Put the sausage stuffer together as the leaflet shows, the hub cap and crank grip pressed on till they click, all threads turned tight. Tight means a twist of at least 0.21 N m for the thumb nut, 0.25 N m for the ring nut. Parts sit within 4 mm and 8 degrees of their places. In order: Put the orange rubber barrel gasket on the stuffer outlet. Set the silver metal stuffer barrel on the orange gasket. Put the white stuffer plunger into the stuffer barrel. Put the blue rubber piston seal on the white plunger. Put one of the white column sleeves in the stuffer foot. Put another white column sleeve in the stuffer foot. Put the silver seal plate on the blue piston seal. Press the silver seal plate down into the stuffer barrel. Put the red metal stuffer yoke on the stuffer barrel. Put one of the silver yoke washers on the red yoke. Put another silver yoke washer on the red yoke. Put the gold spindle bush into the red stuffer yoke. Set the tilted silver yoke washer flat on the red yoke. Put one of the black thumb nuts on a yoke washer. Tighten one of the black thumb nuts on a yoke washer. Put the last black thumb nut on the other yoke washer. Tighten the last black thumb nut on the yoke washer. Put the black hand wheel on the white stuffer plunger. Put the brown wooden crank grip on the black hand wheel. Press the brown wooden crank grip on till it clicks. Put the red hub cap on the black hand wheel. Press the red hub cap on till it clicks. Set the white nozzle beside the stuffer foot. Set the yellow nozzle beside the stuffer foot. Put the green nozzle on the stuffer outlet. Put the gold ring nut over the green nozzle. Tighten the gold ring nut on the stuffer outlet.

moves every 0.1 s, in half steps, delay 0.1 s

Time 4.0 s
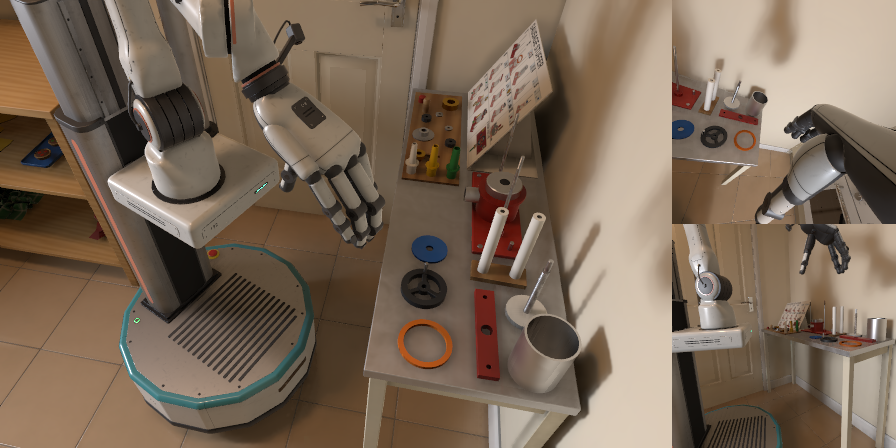C546 R499627384500600500582500443137t521485675i530648677m506649678r482650673l460647646e403552478

hold
B500505500
B500516500
B501525500
B501525500
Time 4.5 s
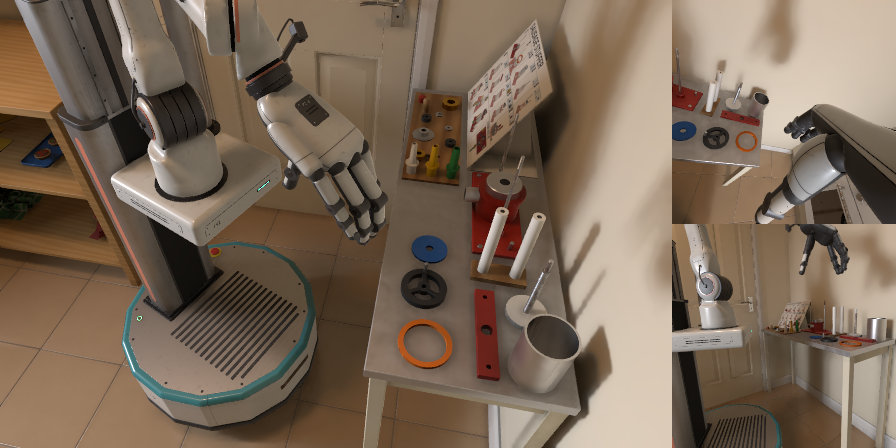C546 R502627389501600500582500443137t521485675i530648677m506649678r482650673l460647646e407552483

B501514500
R497500498
hold
hold
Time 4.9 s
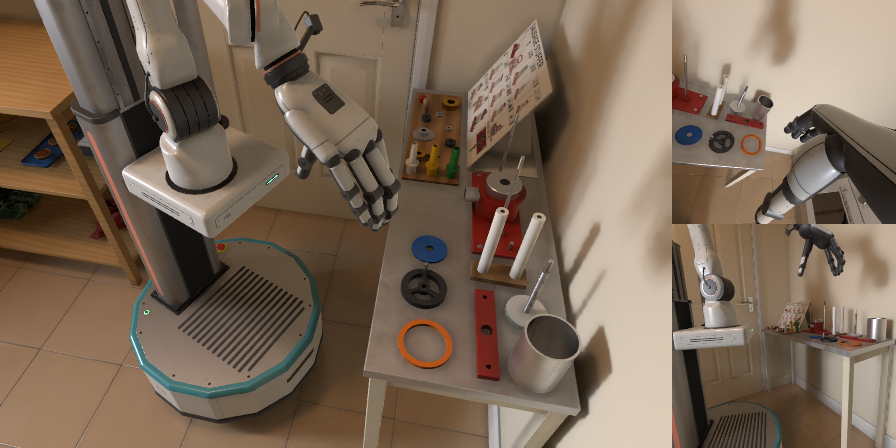C546 R504627392500600500582500443137t521485675i530648677m506649678r482650673l460647646e409552486

hold
hold
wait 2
Ri499500500m500493500r500499500
Ri496500500m500459494r500474501l501492504
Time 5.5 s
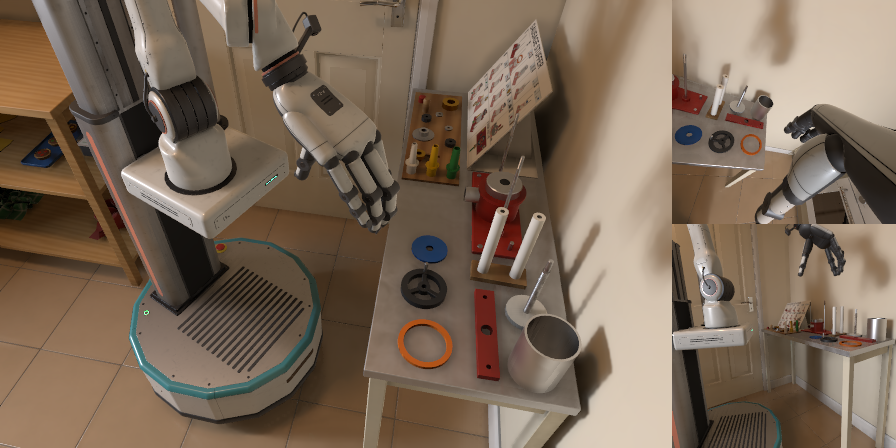C546 R504627392500600500582500443137t521485675i530648677m506649678r482650673l460647646e409552486

Ri494500500m501425465r501432485l504456508
Ri493500499m503431440r503415443l509417484
Rm504463440r503444429l509423443
Rm502489466r502481445l506462434
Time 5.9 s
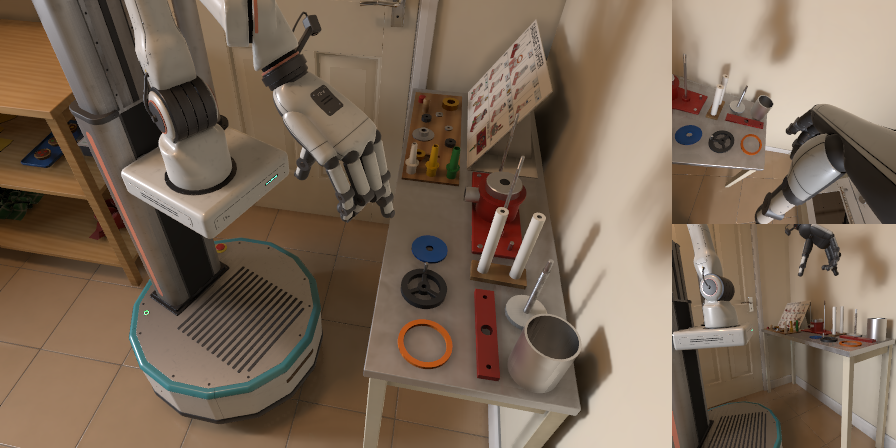C546 R504627392500600500582500443101t521484675i522645677m508567628r484563632l467573641e409552486

Rm500498488r501499478l501494464
Rm500499497r500500493l499503489
R501502498502502501500t500502500i500499500r500500497l500501495
R514522496510510503500t500507501i500494500r500500498
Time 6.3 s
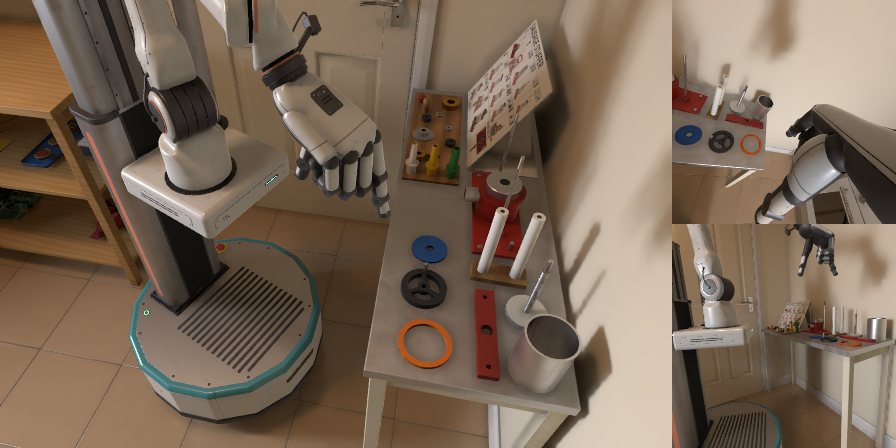C546 R504627392500600500582500442097t521484675i521643678m509562606r486557595l469555588e409552486

R531546489521522506500t500512501i500492500l501500498
R545572482528532509500t500515501i500492499
R552584482529536512500t500513500i500491499
R554590484526540515500t500512500i500489500
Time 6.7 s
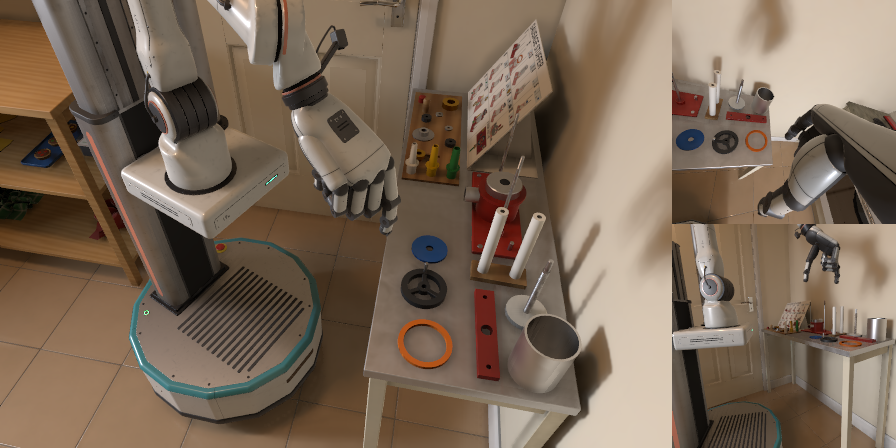C546 R512638390496598517569515430076t522500677i522632678m509562606r486557594l470555585e421550471

R554586484522544515500t500512500i500488500
R551578484516548515500t500512500i500488500
R547570486512548517500t500511500i500489495
R544562489506548518500t500509496i500488487
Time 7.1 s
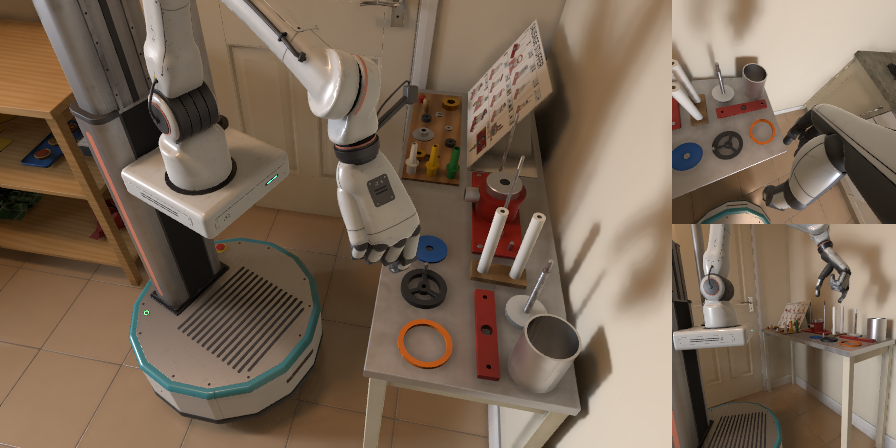C546 R523657387493593535539535415052t522515677i522616678m509562606r486557594l470555585e439554455

R542558492501550518500t500509490i502488480
R543556493495550516500t501509483i502490485
R543556493490550515500t500505488i502490493
R542558495486550514500t500504491i501490499
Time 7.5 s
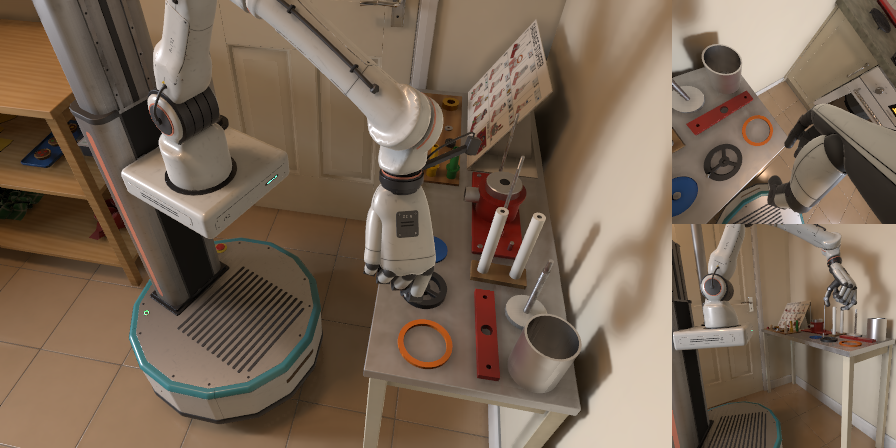C546 R533670386495592539500539408031t523529663i524599657m509562606r486557594l470555585e455561448

R545562497482550514500t501508494i500494500
R550568498476546511500t502511495i500496499
R550572498473544509500t501509497
R549580503469544506500t501506499
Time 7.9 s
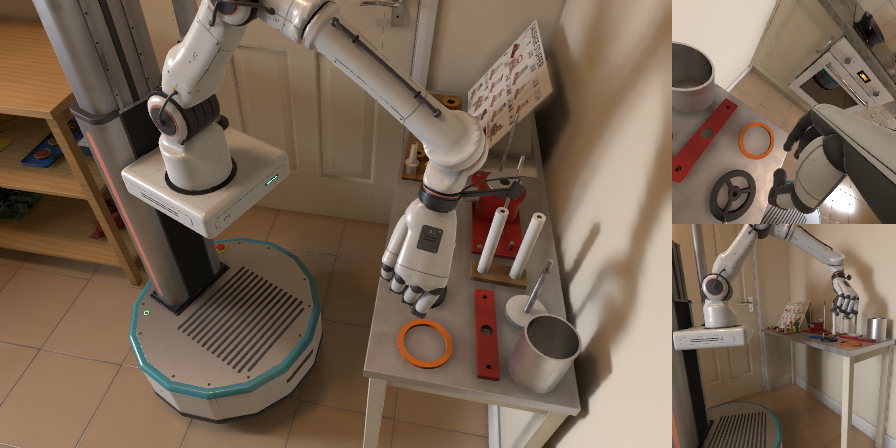C546 R542682384497596528467526409019t523536655i524592657m509562606r486557594l470555585e468569445

R546584503468540502500t500499499i501495498m500500499r500500499l500500499
R535582504469532501500t500498500i500499500m500501500r500501500l501500500
R522570505476524499500t500499500i500499500
R509540502485514496500t501509498i501494498m500500498r500501498l500501498
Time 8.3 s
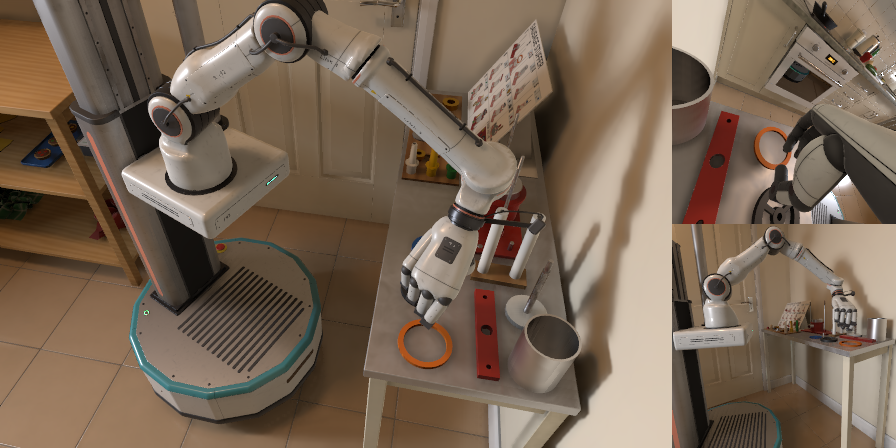C546 R553703384499600504439503421015t524539654i525589656m509562605r486557594l470555584e487588445

R500514500494504498500t501503500i500501500m500500501r500499500l500501500
Rt500501501m500500501r500500501l500500501
hold
hold
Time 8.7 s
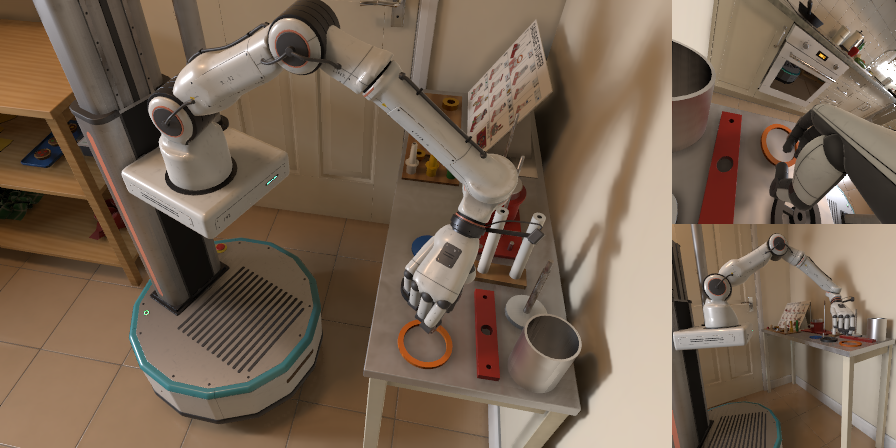C546 R554706384500600499436500423011t525543654i525590656m509562606r486557594l470556585e488589446

hold
hold
R496496499
hold
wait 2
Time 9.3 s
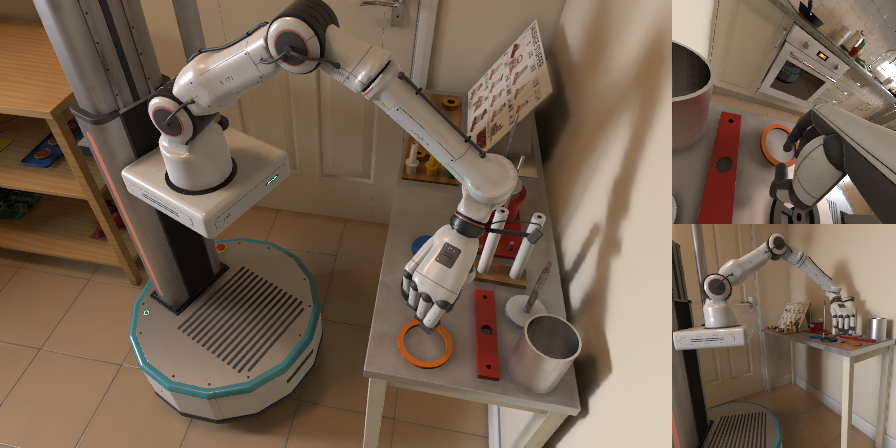C546 R553706383501600500436500423012t524543655i525590656m509562606r486557594l470556585e488589445

R498514496
R499530494
R498538496
R498532499
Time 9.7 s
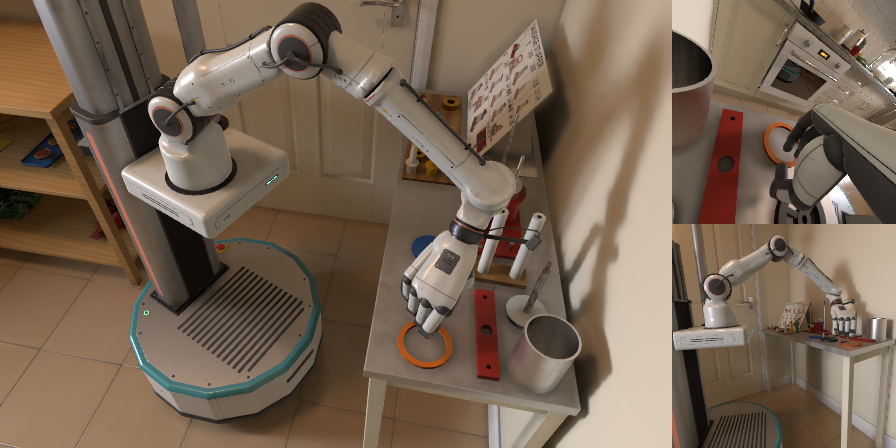C546 R554712383500600500436500423012t524543655i525590656m509562606r486557594l470556585e490592444

R497524500
R497514500
hold
R497500500
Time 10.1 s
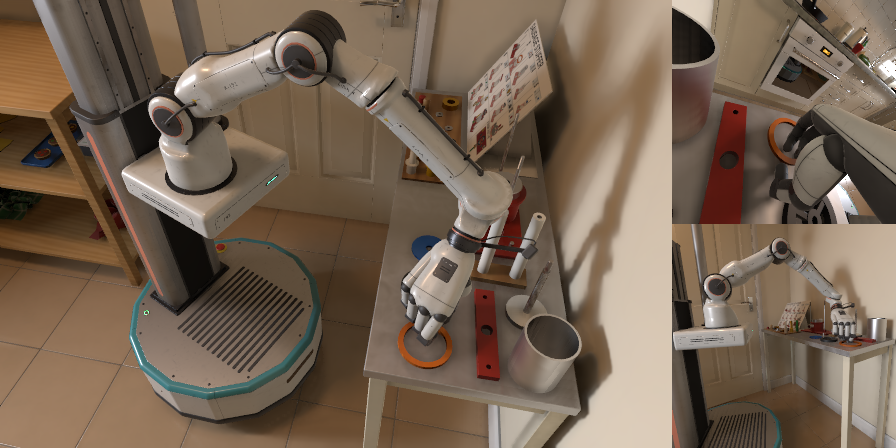C546 R553715383501600500436500423012t524543655i525590656m509562606r486557594l470556585e491593444

hold
Ri499500501
hold
R500498500i499501501
R499496502t500503500i500498501
R497496500t500505500i500495500
Ri501495500
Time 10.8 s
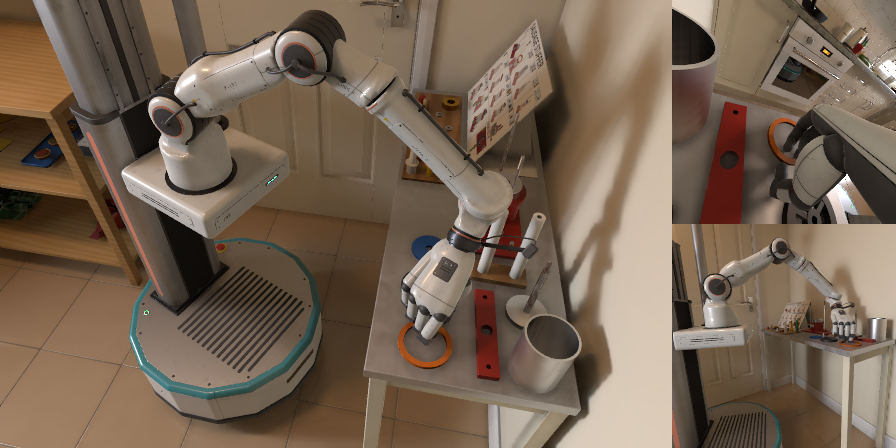C546 R553715383500600500436500423008t524546655i525588657m509562605r486557594l470556585e491593444

Rt500503500i501494500
Rt500502500i501495500
Rt500502500i500495500
Rt500503500i500495500
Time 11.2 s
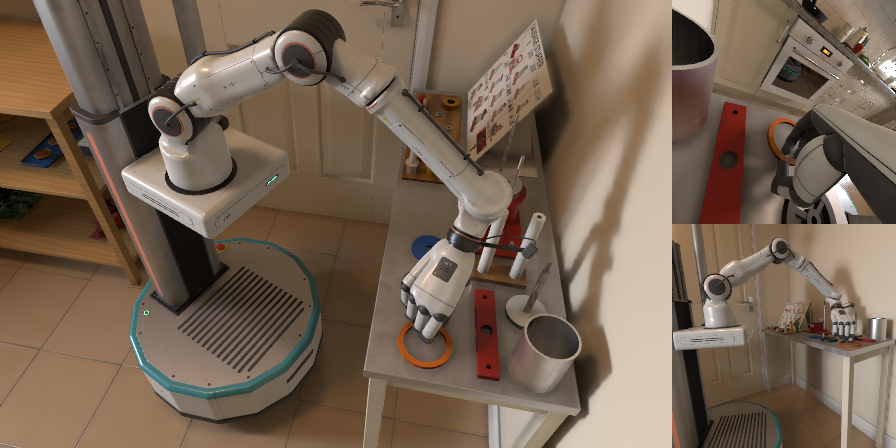C546 R553715383500600500436500423002t524549655i526582657m509562605r486557594l470556585e491593444

Rt500504500i500495500
Rt500504500i501494500
Rt500504500i500499500
Rt500501499i500498498m500500499r500500499l500500499
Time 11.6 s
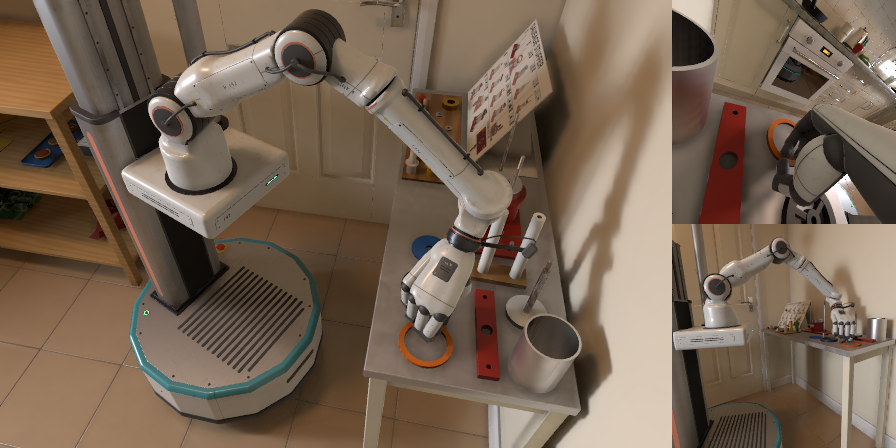C546 R553715383501600500436500423000t524552656i526578658m509562605r486557594l470556585e491593444

Rt501503498i501496497m500500496r500500496l501500496
Rm500499495
Rt501504498i501495498m500500495r500500496l501501496
Rt500504498m500500495r500500496l501501496
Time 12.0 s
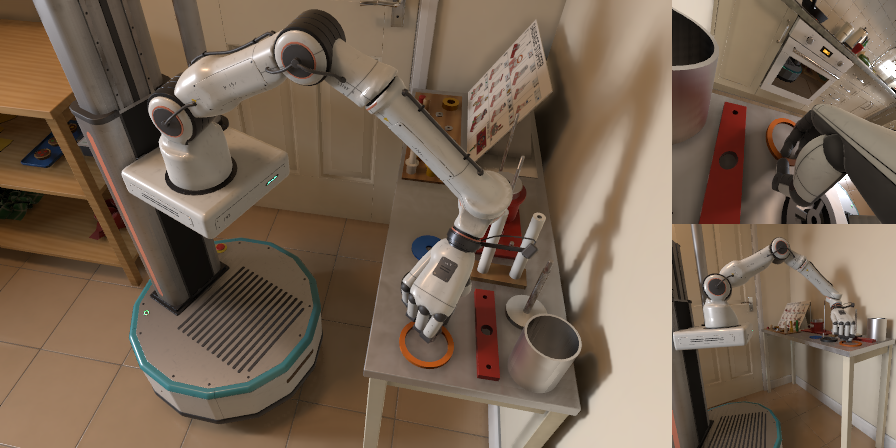C546 R553715383501600500436500423000t525552655i526577657m509562600r486557590l470556581e491593444

Rm500500496r500500496
Rm500500496r500501496l500501497
Rt501505498m500500496r500501496l500501497
Rm500500496r500501496l500501497
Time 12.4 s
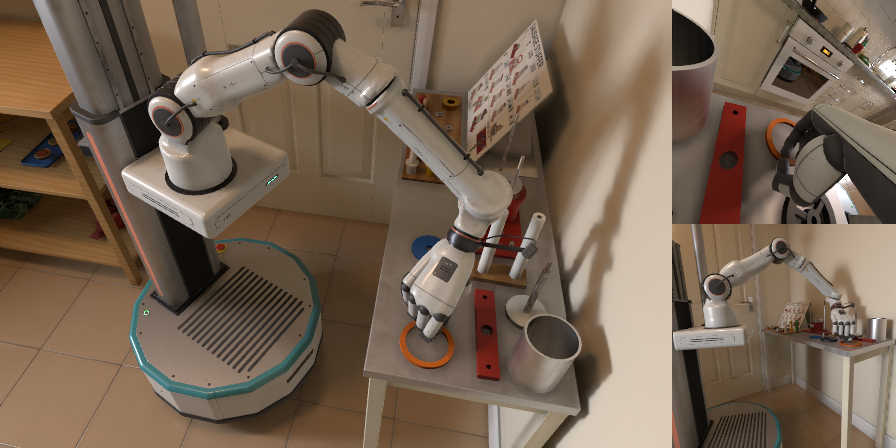C546 R553715383501600500436500423000t524552655i526577657m509562595r486558584l470558576e491593444

R500494500m500501496r499501497l500501497
R500492500
R497486500m500501497r499502498l500501498
R497480500
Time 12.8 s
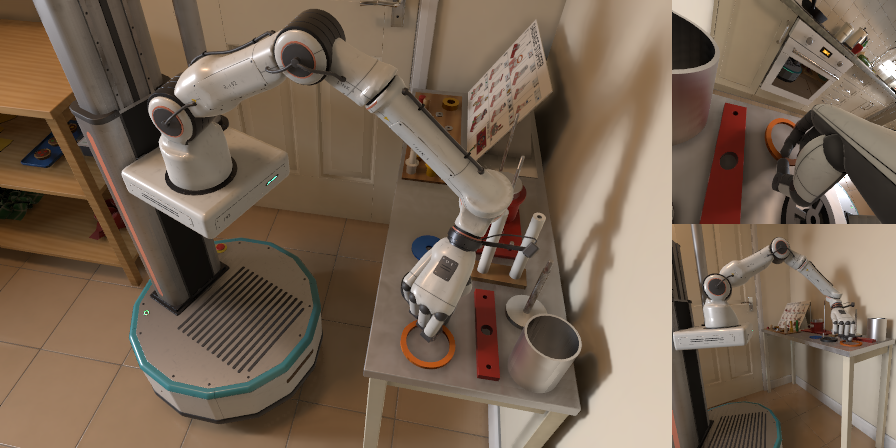C546 R553714383500600500436500423000t524552655i526577657m509563590r486559581l469559573e490592444

R498470499
R498466499m500501500r500502499
R497460500
R497460500
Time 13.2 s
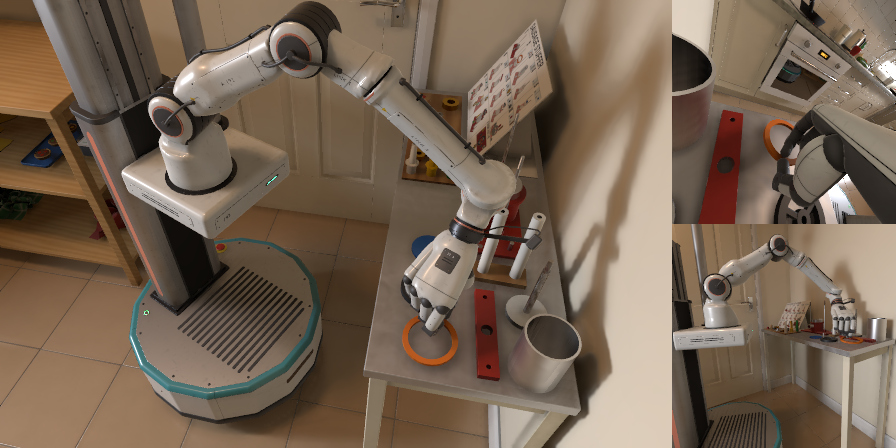C546 R553707383501600500436500423000t524552655i526577657m509564589r486561580l469559572e488589445

R497472500
hold
hold
hold
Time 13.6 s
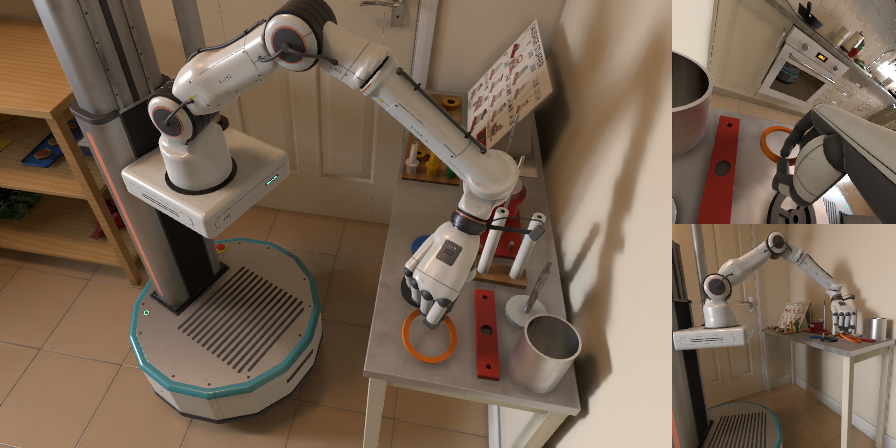C546 R553703383501600500436500423000t525552655i526578657m509564589r486561580l469559572e487587445

R499460502
R500420503
R502394507
R504394511502498501500
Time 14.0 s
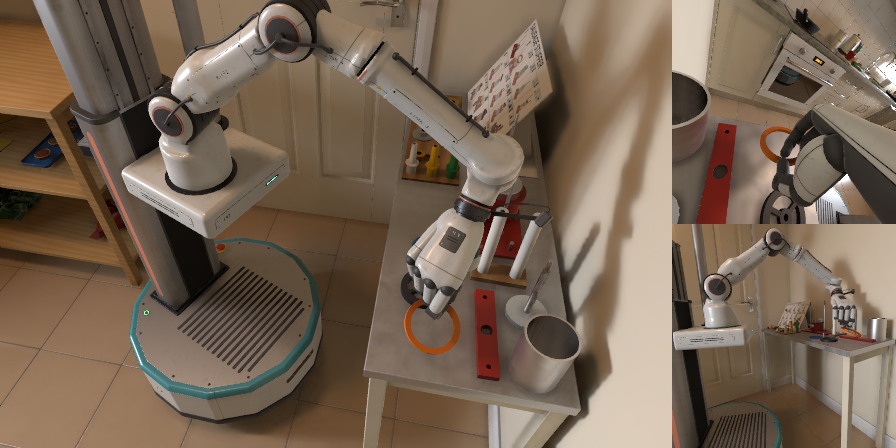C546 R554690383501600500436500423000t525552655i526578658m509564589r486561580l469559572e483582447

R511392519502494501500
R515394527500490500500
R520402539500484500500
R527406549502480501500
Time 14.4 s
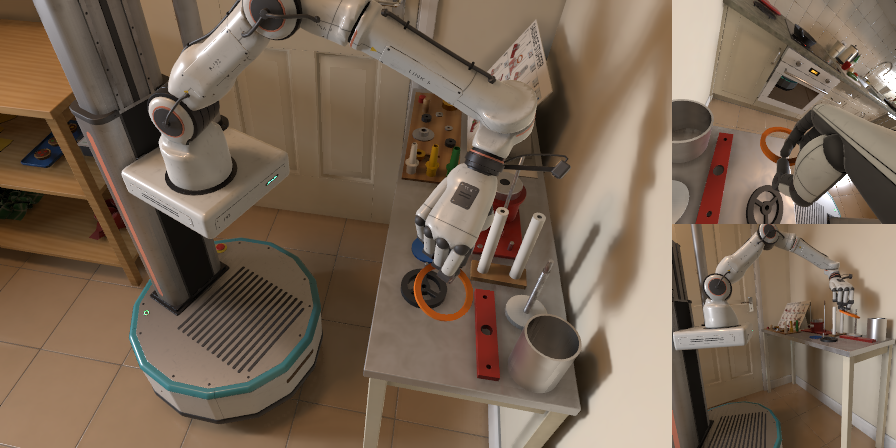C546 R557667389501600500442501419000t525552655i526578658m509564589r486561580l469559572e477574452

R533418562502476501500
R537434573500472500500
R542446582501468498500
R545454589501466498500
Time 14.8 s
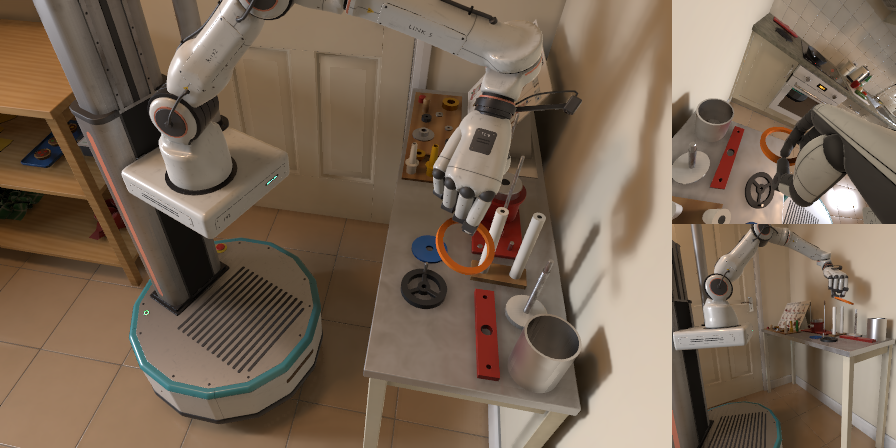C546 R566652405501600501460501408000t525552655i526578658m509564589r486561580l469559572e474570460

R543464590501466498500
R542470592501464498500
R541472596501462498500
R540472595501462498500
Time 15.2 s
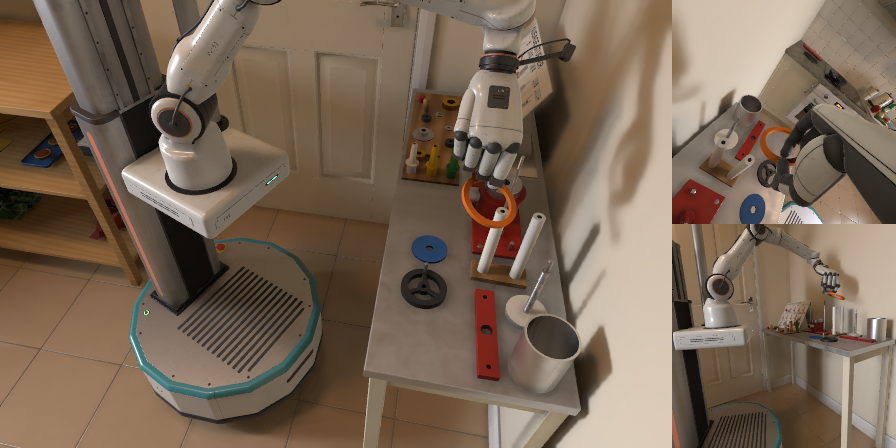C546 R575645425500600501486501401000t525552655i526578658m509564589r486561580l469559572e472567468

R540472595501464498500
R538470594501464498500
R538466594501466498500
R539462592501468498500
